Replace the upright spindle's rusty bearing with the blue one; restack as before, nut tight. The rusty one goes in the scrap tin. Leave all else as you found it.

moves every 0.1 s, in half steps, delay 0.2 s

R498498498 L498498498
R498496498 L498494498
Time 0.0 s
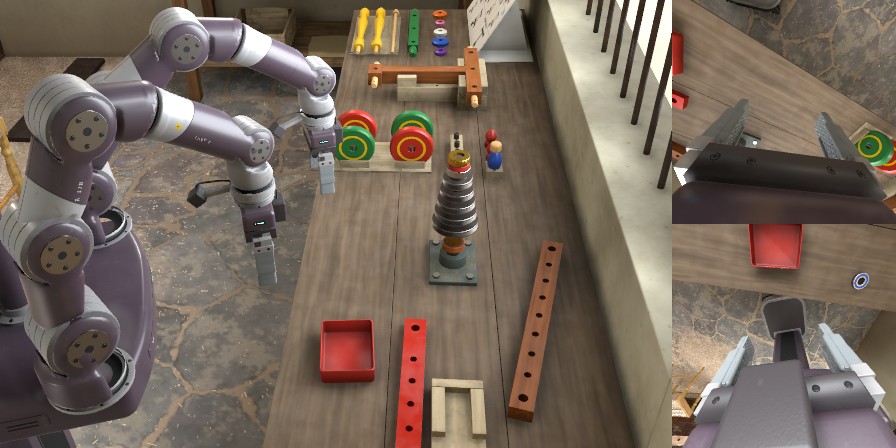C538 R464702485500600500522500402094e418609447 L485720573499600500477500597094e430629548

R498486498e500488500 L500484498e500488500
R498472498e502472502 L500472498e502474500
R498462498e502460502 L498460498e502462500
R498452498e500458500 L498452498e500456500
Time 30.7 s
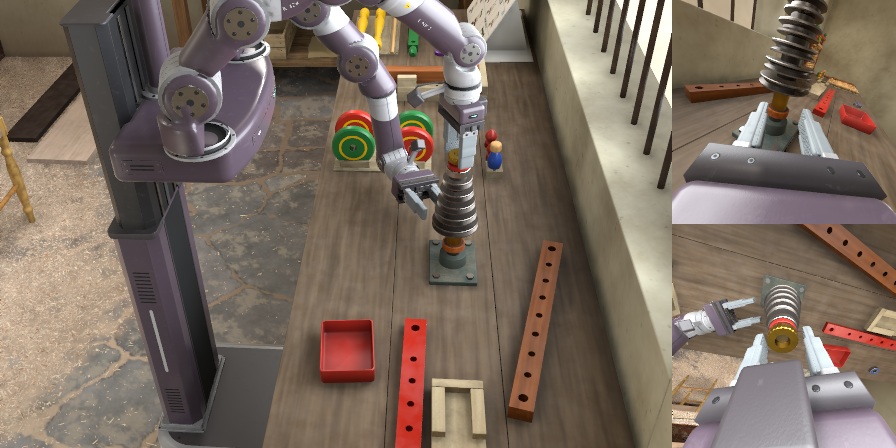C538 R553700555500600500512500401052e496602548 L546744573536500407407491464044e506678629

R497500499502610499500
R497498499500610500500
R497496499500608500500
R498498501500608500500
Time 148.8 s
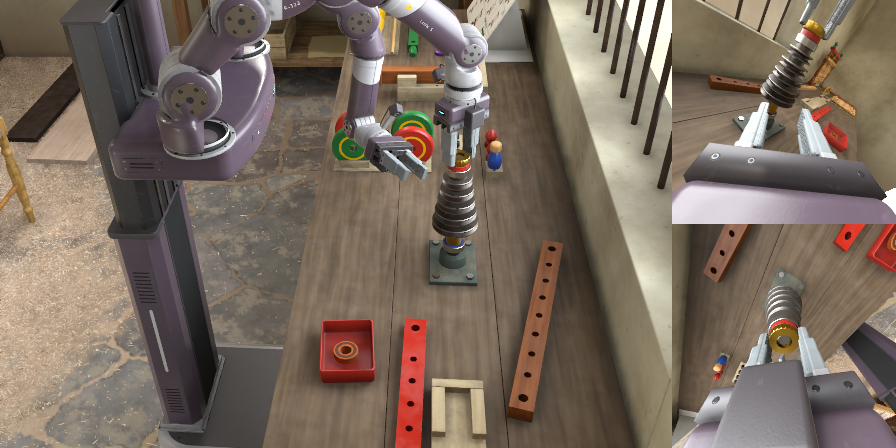C538 R554700556500600500407499463040e497603548 L535729587550505414419469451042e507657638

R496498497500600500500
R496498497500566500490
R497498499500528500490
R496498500500508500490
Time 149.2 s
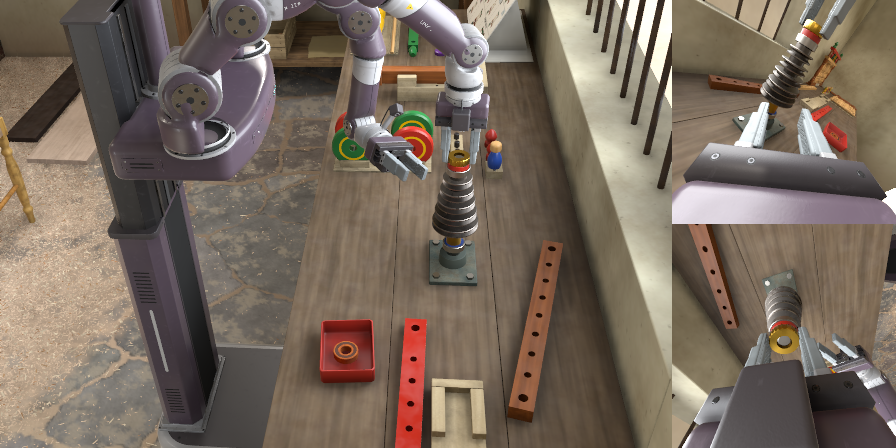C538 R554700555500600500406500535042e497603548 L535729587550506414419469451042e507657638

hold
hold
hold
R497498499500538500500
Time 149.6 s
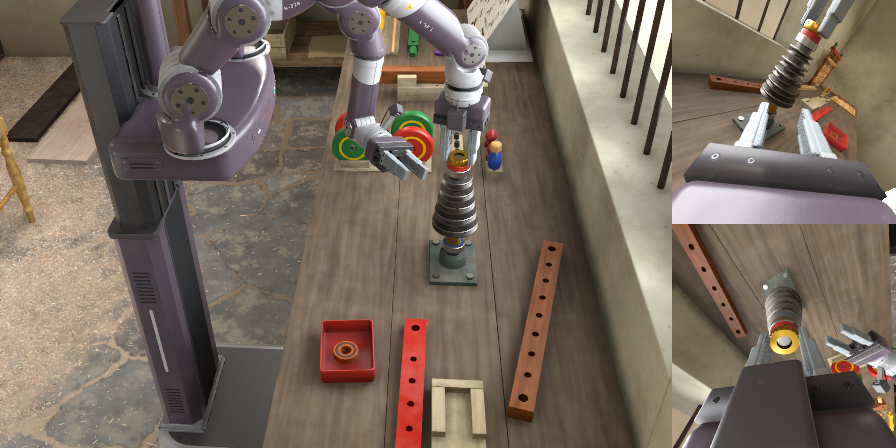C538 R554700555500600500408500540041e497603548 L536729587550505414419469451042e507657638

R497498499500572500500
R497498499500552500500
R497498499500522500500
hold
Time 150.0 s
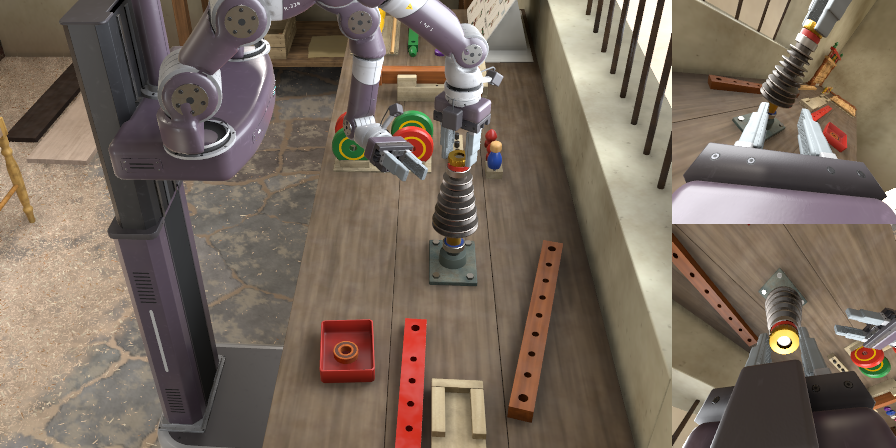C538 R554700555499600500426500567042e497603548 L535729587550505414419469451042e507657638

hold
R497498499500502500529
hold
hold
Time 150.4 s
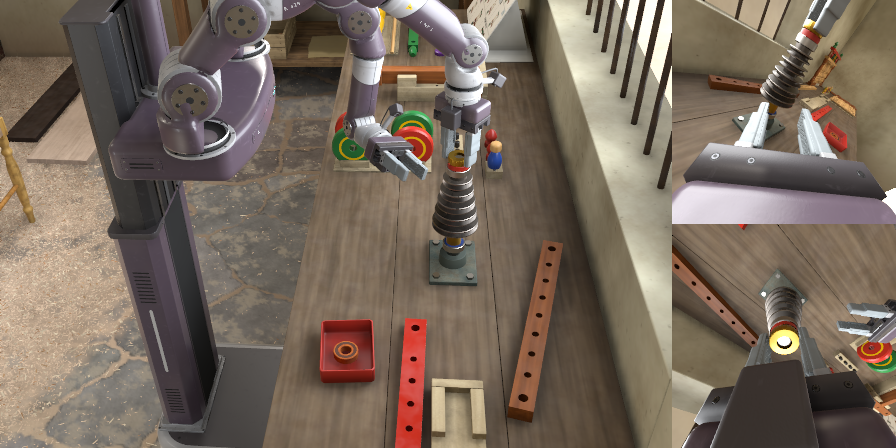C538 R554700555499600500427500568065e497603548 L535729587550505414419469451042e507657638

hold
hold
R497486499
R497474499
R496470500
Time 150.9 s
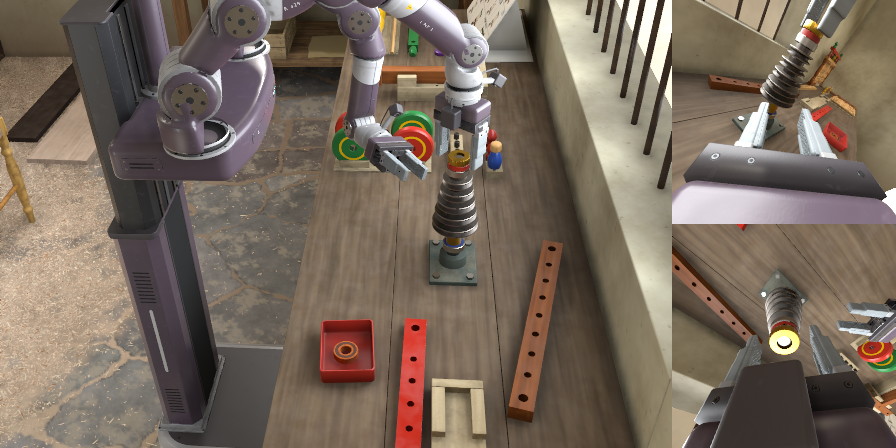C538 R554700555499600500427500569070e497603548 L535729587550505414419469451042e507657638

R494472496500502500500
R485478478500506500500
R472486456500510500500
R458490431500514500500
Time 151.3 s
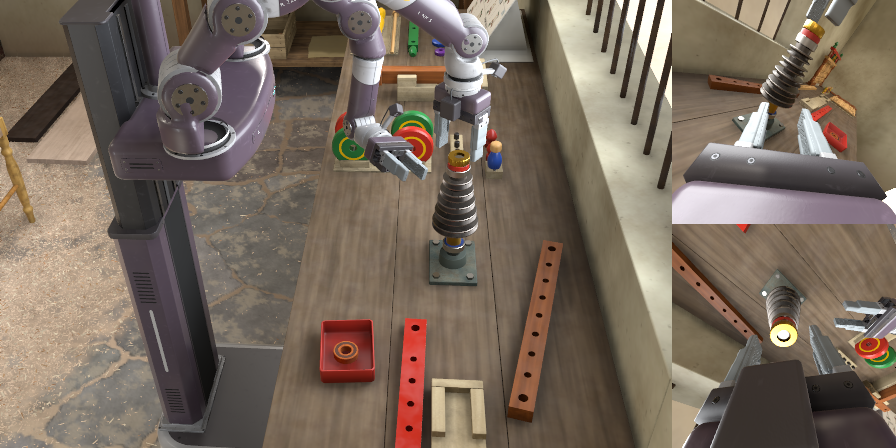C538 R553694555500600500428500570070e494599546 L535729587550505414419469451042e507657638

R447488417500518500500
R445486413500522500500
R446486415500524500500
R454490427498520501500
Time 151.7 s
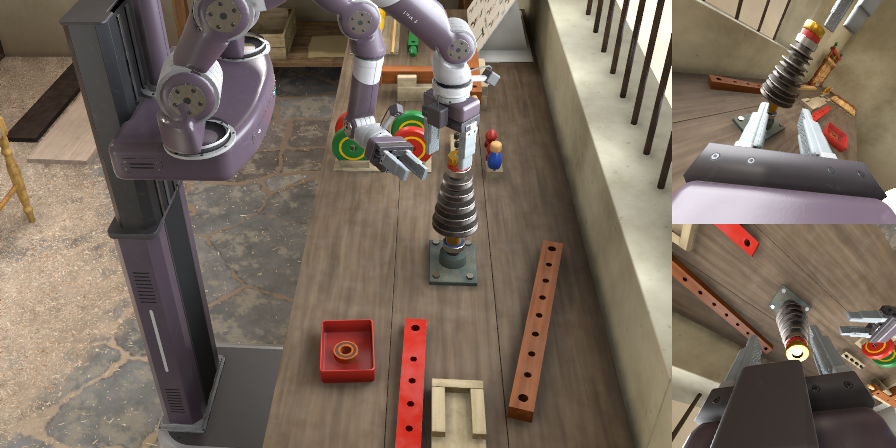C538 R542691537500600500439500579070e487591538 L535729587550505414419469451042e507657638

R464492444498516501500
R479496470
hold
R497498499
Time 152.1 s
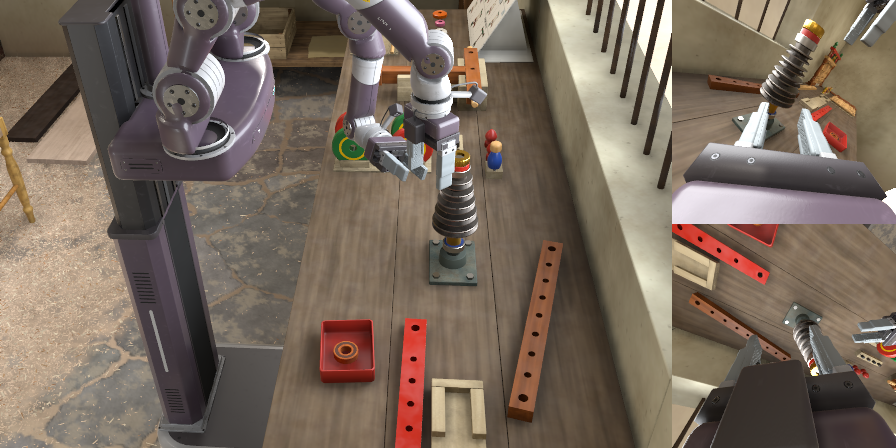C538 R535690525500600500448500586070e482588532 L535729587550505414419469451042e507657638

hold
hold
hold
hold
